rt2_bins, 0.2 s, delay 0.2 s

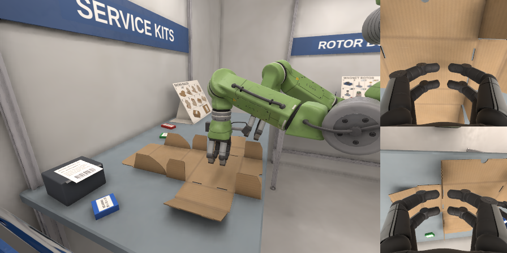R 443 -121 949, 25 11 -96, -5 99 10, 13, tips 18 -14 131, 18 14 131, -18 14 131, -18 -15 131. L 524 40 912, 0 0 -100, -2 100 0, 14, tips 19 15 131, 18 -15 131, -18 -15 131, -18 15 131. Base. Camera 400 555 1207, 39 -87 -31, -92 -40 -2

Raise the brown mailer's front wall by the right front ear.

0 127 128 129 128 128 128 228 128 128 128 128 128 128 128 128 128 128 128 128 127 128 129 128 128 128 227 128 128 128 128 128 128 128 128 128 128 128 128 128 128 128
